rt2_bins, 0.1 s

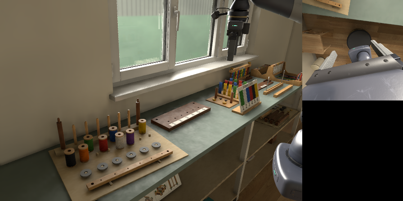R 402 36 492, 0 0 -100, 0 -100 0, 110. Base. Camera 335 926 649, 38 -84 -38, -91 -41 1

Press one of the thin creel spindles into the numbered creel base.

0 127 128 129 128 128 128 0 134 134 128
